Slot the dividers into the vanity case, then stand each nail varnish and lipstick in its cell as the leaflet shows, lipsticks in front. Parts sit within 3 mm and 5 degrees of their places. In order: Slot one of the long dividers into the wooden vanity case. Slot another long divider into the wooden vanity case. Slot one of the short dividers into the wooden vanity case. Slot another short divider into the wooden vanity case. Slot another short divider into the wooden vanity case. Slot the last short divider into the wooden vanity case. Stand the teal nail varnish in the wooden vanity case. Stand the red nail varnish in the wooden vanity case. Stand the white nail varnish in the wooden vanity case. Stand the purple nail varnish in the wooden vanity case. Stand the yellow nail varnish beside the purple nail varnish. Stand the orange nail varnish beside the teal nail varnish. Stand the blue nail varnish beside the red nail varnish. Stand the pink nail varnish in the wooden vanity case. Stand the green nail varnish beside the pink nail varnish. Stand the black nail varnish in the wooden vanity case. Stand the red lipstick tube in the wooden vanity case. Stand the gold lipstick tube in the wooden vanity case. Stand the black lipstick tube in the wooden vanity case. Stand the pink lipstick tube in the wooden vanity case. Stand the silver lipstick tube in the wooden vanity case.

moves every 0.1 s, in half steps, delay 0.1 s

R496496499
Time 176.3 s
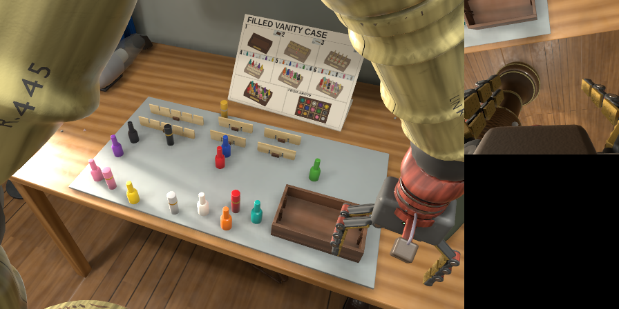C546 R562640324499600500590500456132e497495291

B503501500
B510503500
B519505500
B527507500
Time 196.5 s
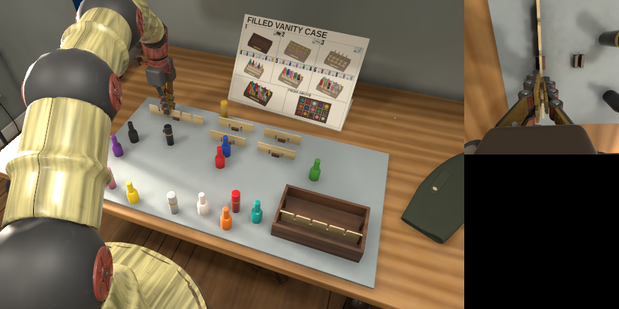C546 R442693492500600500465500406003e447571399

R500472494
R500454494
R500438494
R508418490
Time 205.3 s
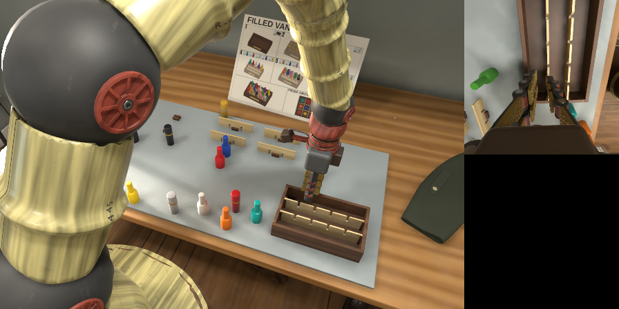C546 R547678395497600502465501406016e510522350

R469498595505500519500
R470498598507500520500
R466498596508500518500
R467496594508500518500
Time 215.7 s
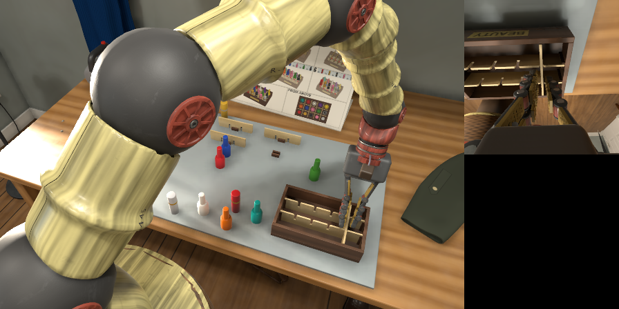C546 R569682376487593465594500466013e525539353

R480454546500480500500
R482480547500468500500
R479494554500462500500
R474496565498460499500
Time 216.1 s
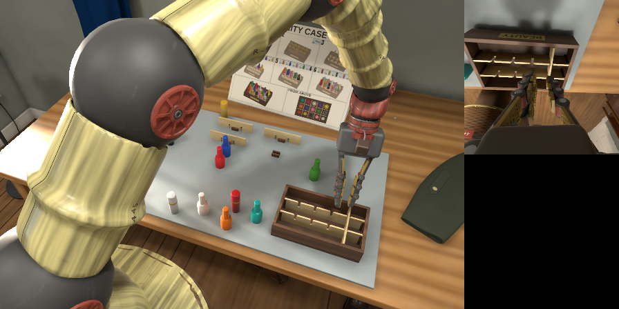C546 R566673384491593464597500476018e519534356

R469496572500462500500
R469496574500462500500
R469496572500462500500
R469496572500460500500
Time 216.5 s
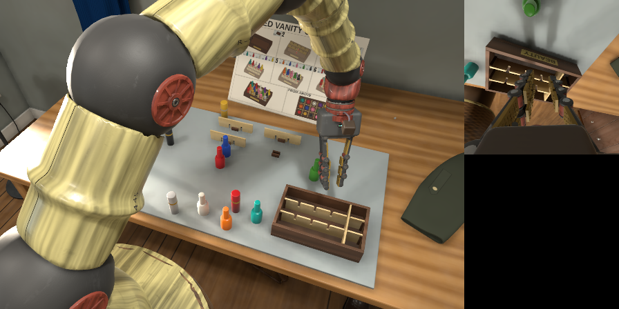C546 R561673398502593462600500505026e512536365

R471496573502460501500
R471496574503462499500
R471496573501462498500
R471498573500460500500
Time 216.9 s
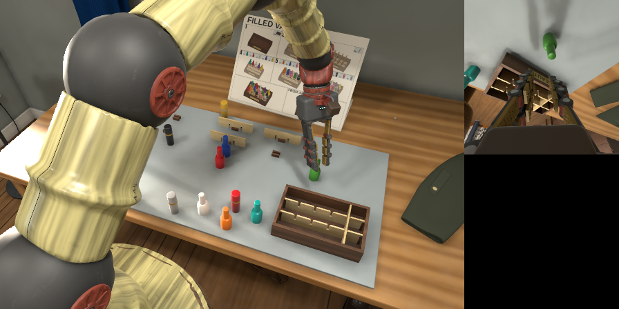C546 R555673416514593465593500537026e504539372

R471498573502460501500
R473496573502462501500
R472496571500462500500
R472496571501462498500
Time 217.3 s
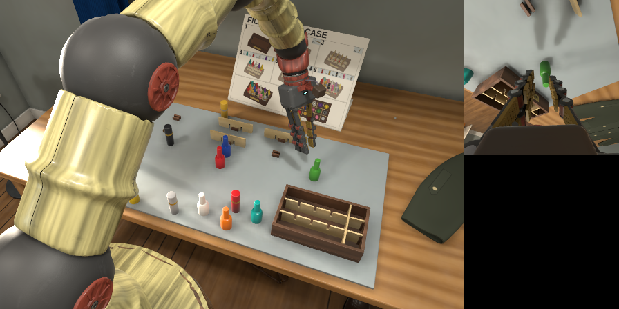C546 R549673432523592470578501562026e497542379

R472498571503460499500
R472496571502460501500
R474496567502462501500
R478500560502462501500
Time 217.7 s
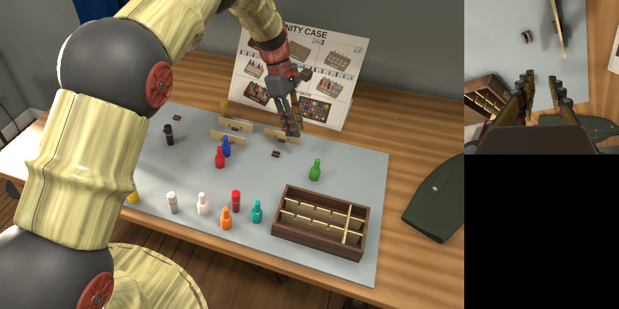C546 R543673448531592478557501582026e490546384

R481510553502468501500
R483522543500476500500
R489534528
R495538513503496499500
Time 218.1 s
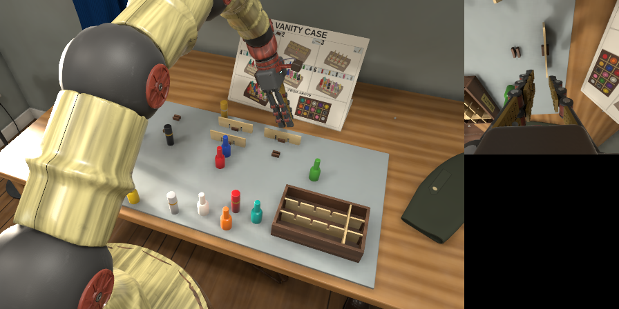C546 R538675460535592485537501593026e487551388

R500524500
hold
hold
hold
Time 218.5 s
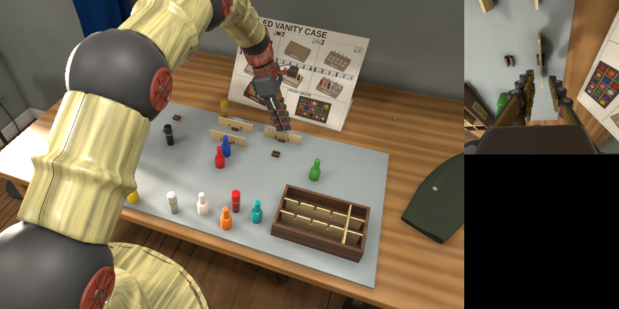C546 R537681462536592486535500594026e486555390

hold
R501498498
R503498499
R503498497
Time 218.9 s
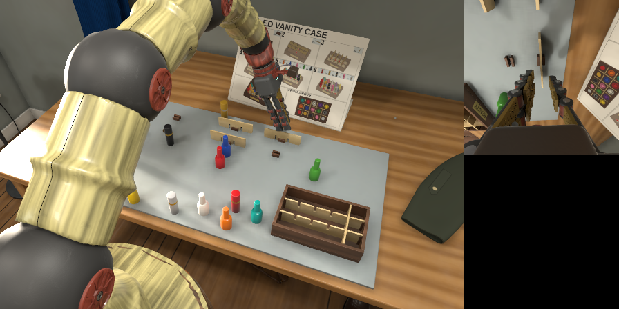C546 R537681462536592486535500594026e486555390

hold
hold
hold
R500510496
R500524496
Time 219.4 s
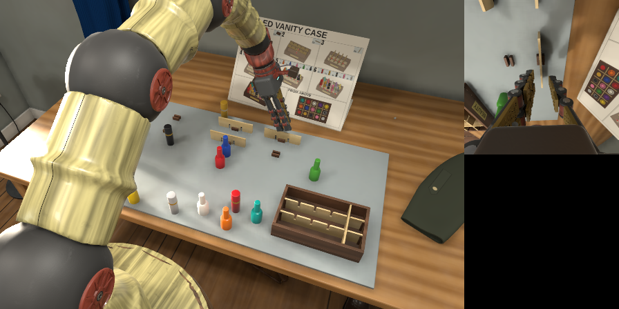C546 R538681462536592486535500594026e486555390

R501534496
R503530499500500500474
R501522496
R500510496
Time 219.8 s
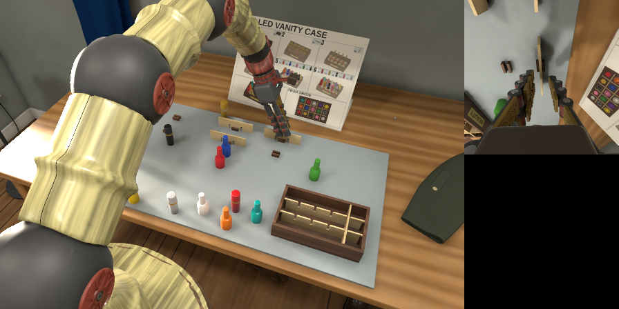C546 R538687462536592486535500594026e487561391

hold
R500498496
hold
hold
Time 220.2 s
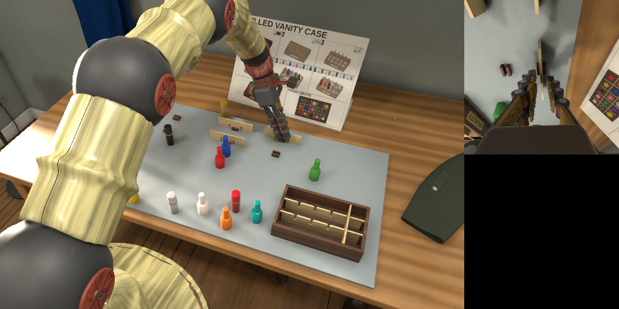C546 R538690462536592486535500594014e487562391

hold
hold
hold
hold
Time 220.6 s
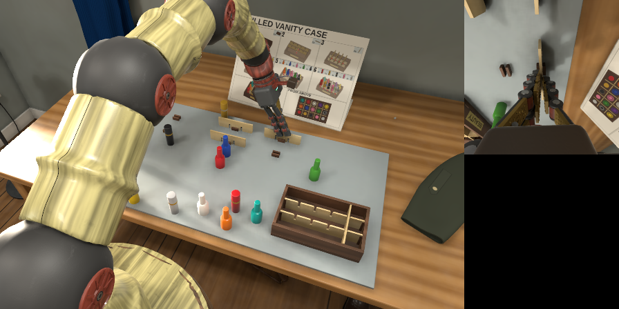C546 R538690462536592486535500594003e487562391

hold
R500494496
hold
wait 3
R501486496
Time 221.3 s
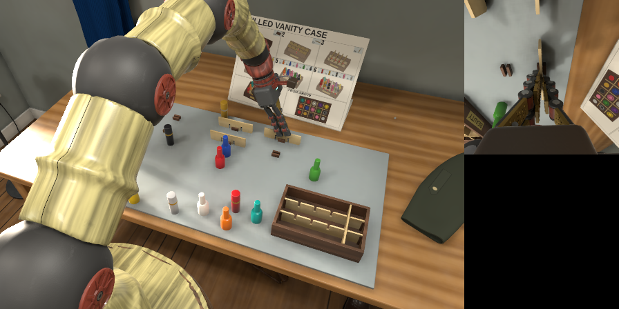C546 R538690462536592486535500594003e487562391

R501472496
R501454496
R500440494
R505420483
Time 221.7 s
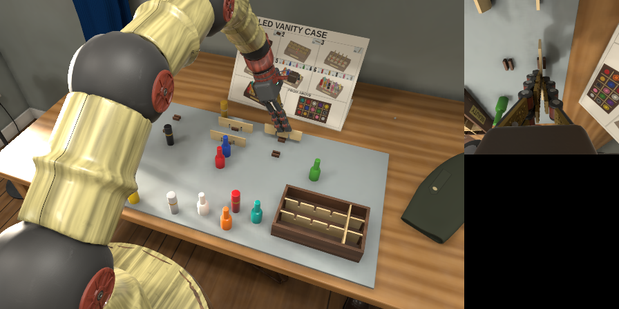C546 R538684462536592486535500594003e487558390

R509408467
R514422454499510502500
R514448448499520502500
R514474454497528501500
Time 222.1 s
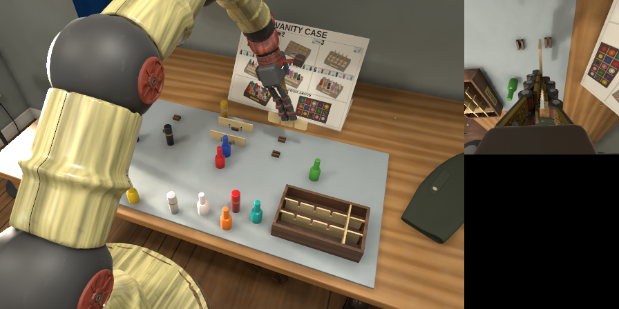C546 R540667454535593485539500592003e487543384

R514486460498536499500
R512494453498540499500
R514494443500538500500
R518492432500538500500
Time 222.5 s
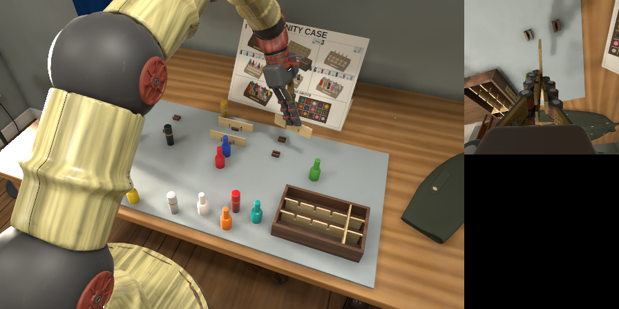C546 R542665445530592476562500579003e489540382

R520492426500538500500
R519496426499538502500
R520498428500538500500
R520500428500540500500
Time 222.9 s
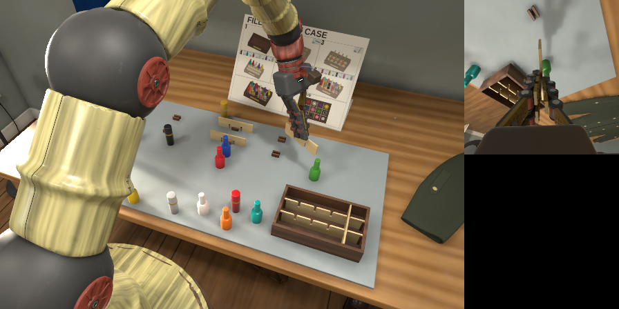C546 R546665431522593470581500559003e494536377

R520496428500540500500
R520496426499538502500
R520496426497538501500
R519498426497538501500
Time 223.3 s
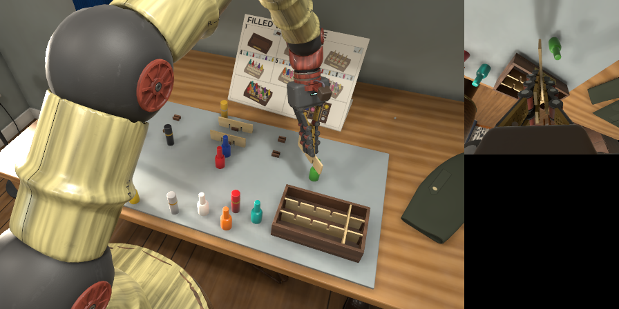C546 R550665415512593465594500533003e500533371

R520496428500538500500
R519496430500538500500
R517496429500538500500
R518498428500538500500
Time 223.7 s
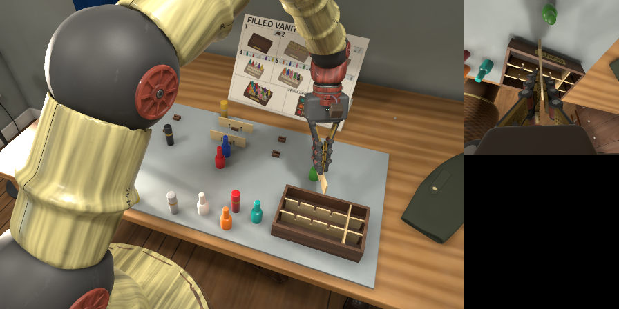C546 R554665400502593462600500505003e507530364

R519496430500538500500
R515498439498540499500
R513502451498538499500
R509518454500528500500
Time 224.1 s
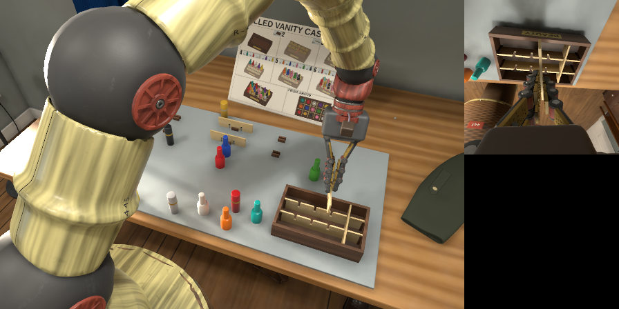C546 R558665387491593463597500476003e513528356

R509534454500518500500
R505540465
R502538484
R500522496500500500500
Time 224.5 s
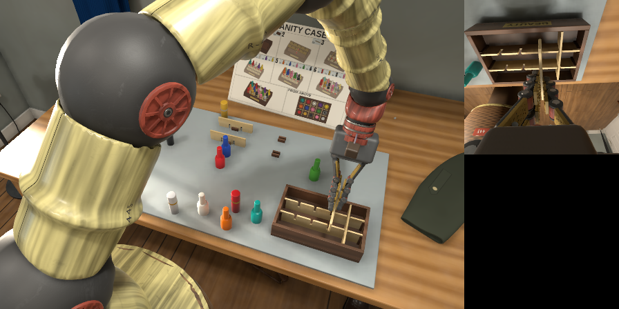C546 R560672379486592465594501465003e518531353

R496506499
hold
hold
hold
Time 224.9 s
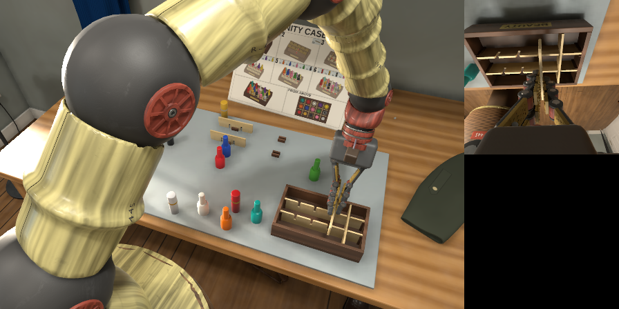C546 R560675379486592464594501465003e519533354

hold
R497496503
hold
R496496500
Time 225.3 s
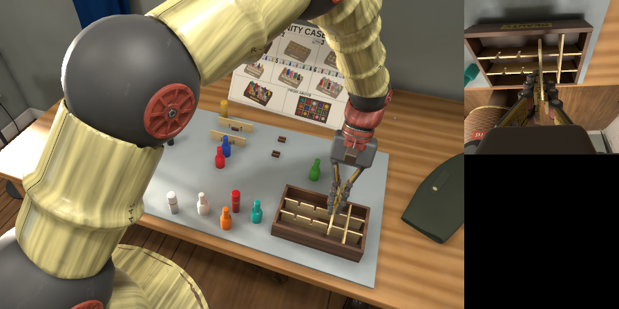C546 R560675379486592465594501465003e519533354

hold
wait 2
R496502499
R496508499
R496510499
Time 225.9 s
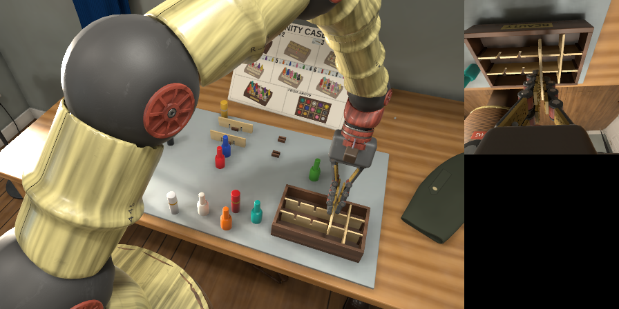C546 R560675379486592465594501465003e519533354

R496510499
R496512499
R496514499
R498516499
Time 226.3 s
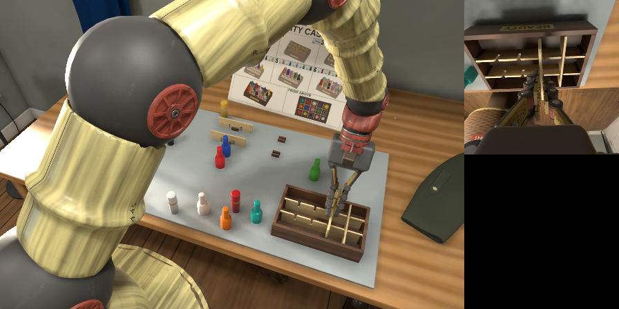C546 R560678379486592464594501465003e520535355

R498520499501500498500
R498522499
R497524497
R497518497
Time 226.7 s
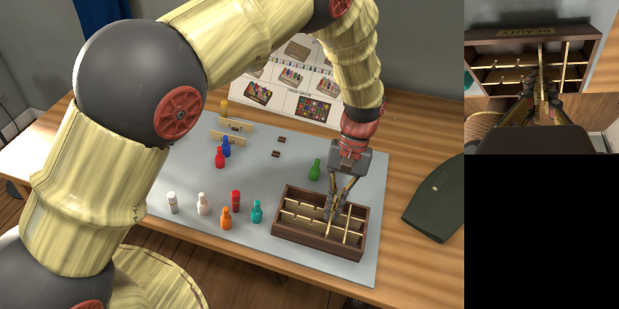C546 R560683379486592465594500465003e521538356

R498512499
Re507512514
hold
hold
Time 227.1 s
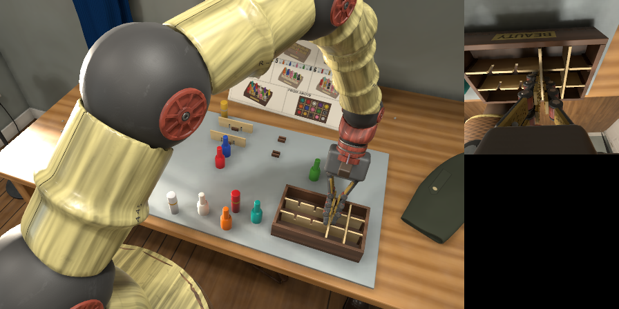C546 R560686379486593465594500465003e522541357

R496498499500500500510
R496498499500500500507
hold
hold
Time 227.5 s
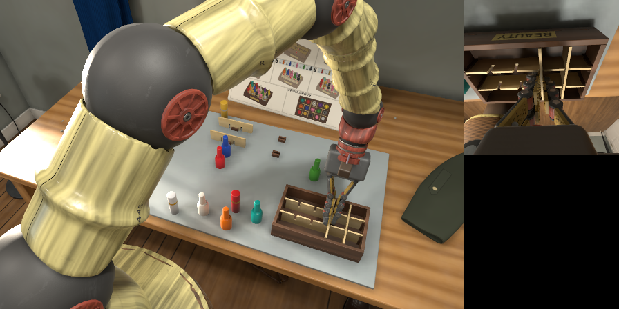C546 R560686379486592464594500465003e522541357

hold
hold
hold
hold
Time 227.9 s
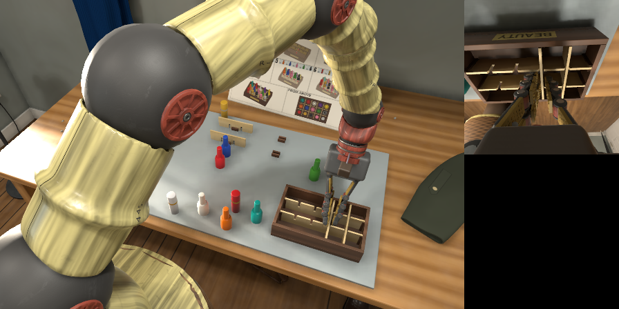C546 R560686379486592464594500465012e522540357

R497480497
R496458500
R484434518
R470428531501504498513
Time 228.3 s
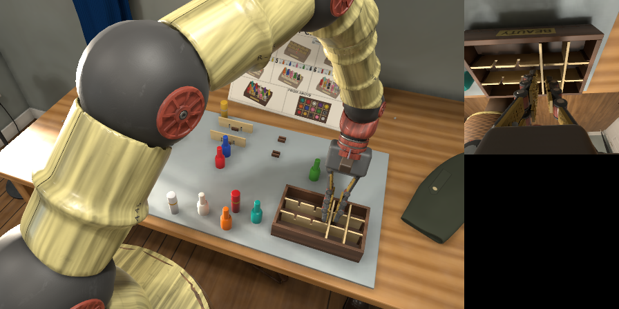C546 R559681380486592465594500465013e521538356

R470450533503516493500
R471478529505526487500
R466494538507532483500
R456496551508532484500
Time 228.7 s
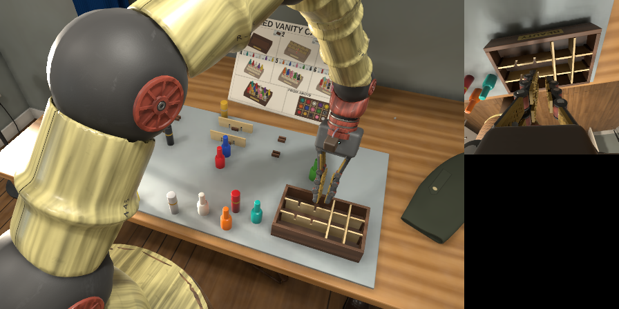C546 R553673387489594469588495453014e515530356

R450496560508532484500
R449496559508532484500
R449496559508532484500
R449496557508532484500
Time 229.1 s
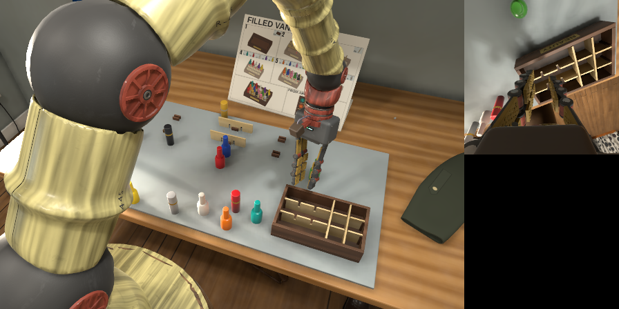C546 R544673398494597475575488435026e507527359

R449496557510532485500
R449496559510532485500
R449496559508532484500
R451498558508532484500
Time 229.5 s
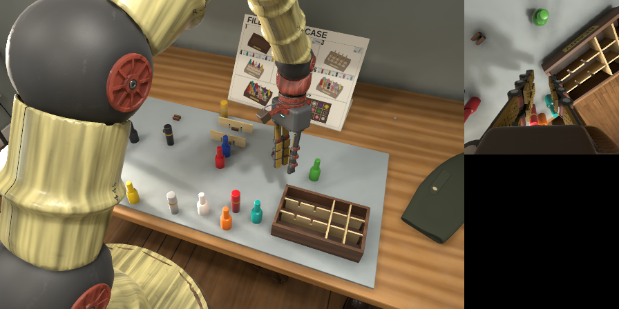C546 R532673413502598482553484417026e498525364

R451498558508532484500
R449498557508532484500
R449496557510532485500
R451496558510532485500
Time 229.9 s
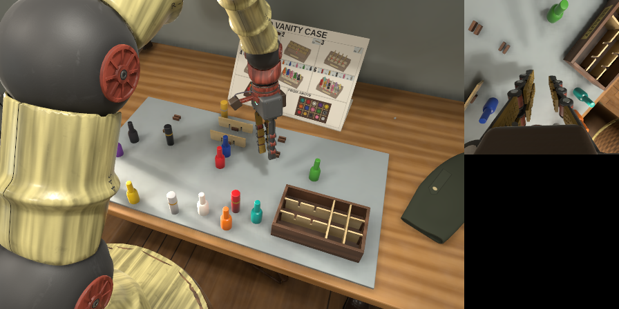C546 R522673426510598486530484406026e488526369

R452496556508532484500
R452496556508532484500
R451496558510532485500
R451496558510532485500
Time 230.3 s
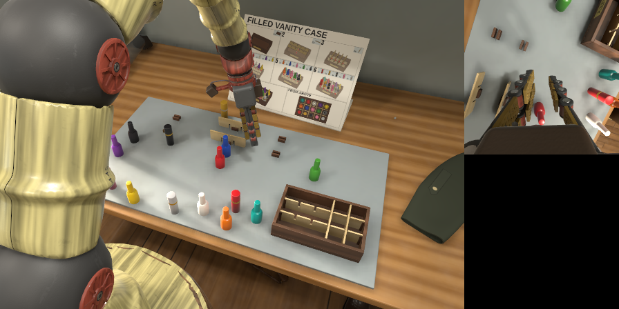C546 R511673439520597489505487401026e479529374

R452496556508532484500
R452496556508530484500
R453498554508530484500
R456496551508530484500
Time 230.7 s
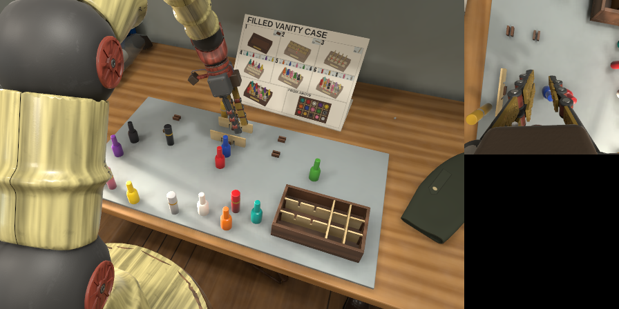C546 R501673451529595488480494402026e470535381

R467496541507522488500
R477496525506514491500
R490496509503508497500
hold
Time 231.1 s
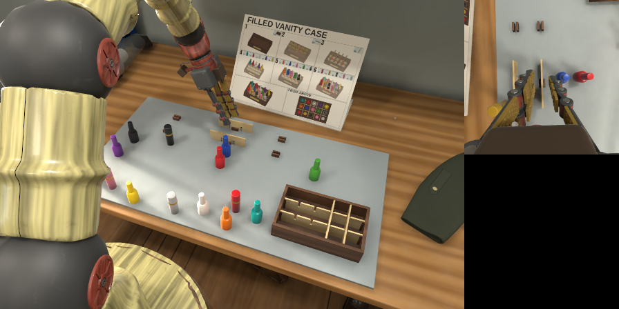C546 R494673460535593487466500406026e463542386

hold
hold
hold
hold
hold
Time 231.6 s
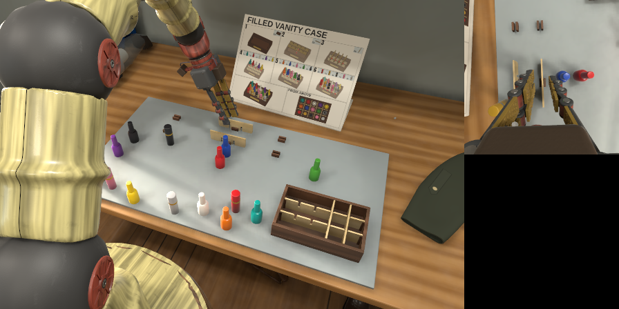C546 R494673460535593487465500406026e463542386

R503496497
R504496495
hold
hold
hold
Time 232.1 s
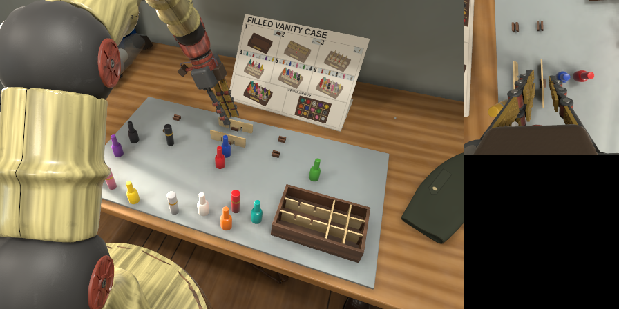C546 R494673459534593487465500406026e463542386

R499514497
R500532496
R500546496
R501548496
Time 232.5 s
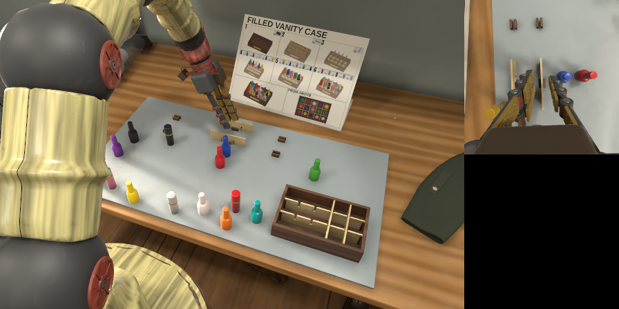C546 R494677459535593487465500406026e463544387

R500548496
R500544496500500500474
R499530497
R501518496
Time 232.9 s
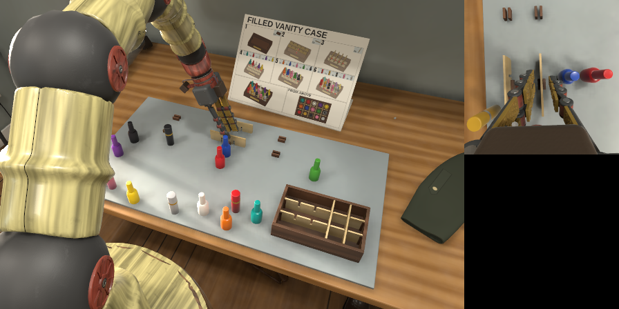C546 R494688459535593486465499406026e463552390

hold
hold
hold
hold
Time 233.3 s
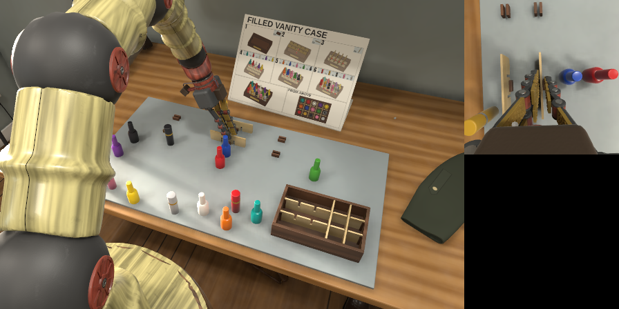C546 R494690459535593487465500406005e463554390

hold
hold
R501486498
R499472497
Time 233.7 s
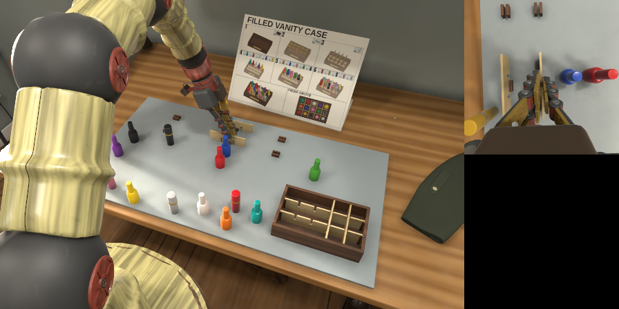C546 R494690459535593487465500406003e463554390

R500454496
R502440494
R510420485
R522408472500500500500
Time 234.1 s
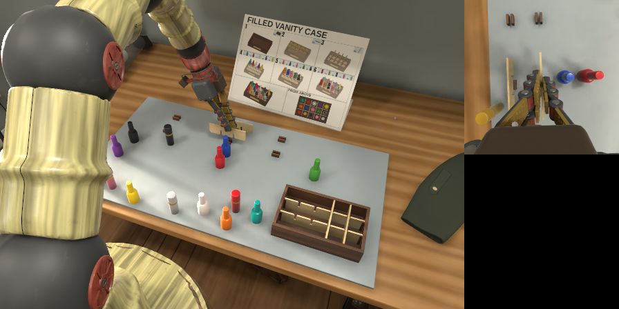C546 R494680459535593487465500406003e463547388

R529422460500492500500
R533448455498482499500
R530472458498472499500
R528484462498466499500
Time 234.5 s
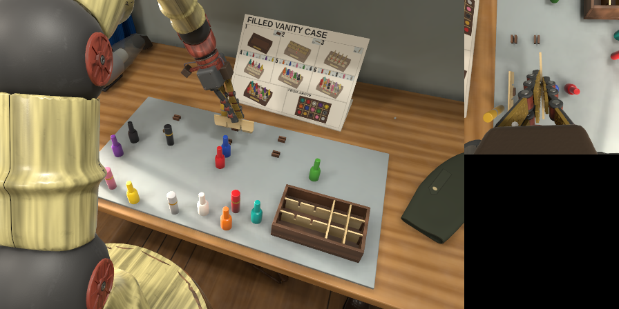C546 R500666451536593491474501403003e465533380

R533490455498462499500
R541494445500462500500
R547494437500462500500
R548494433500462500500
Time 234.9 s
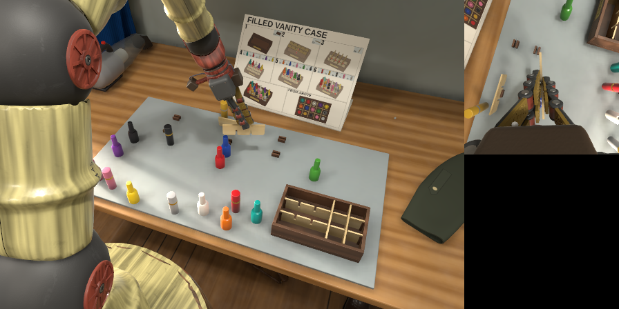C546 R508665441537593501502500400003e468524371

R550494434500462500500
R550498434500462500500
R548498433498462499500
R548496433498462499500
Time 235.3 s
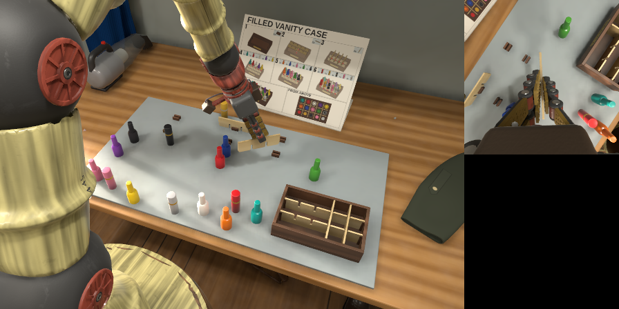C546 R518665427535593512530501405003e475517360

R548496433498464499500
R549498431500464500500
R549498431500462500500
R548496433500462500500
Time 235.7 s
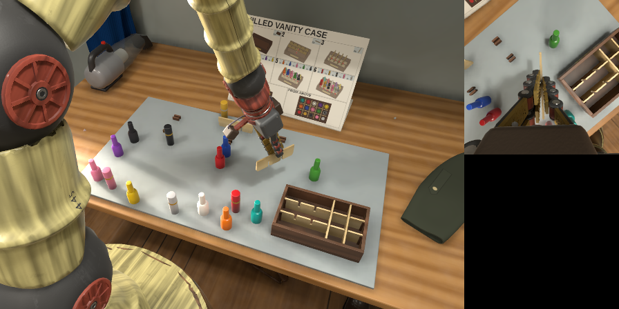C546 R528665413530593521555500417003e482512350

R548498433498462499500
R548498433499462497500
R548498433501462498500
R547498435500464500500
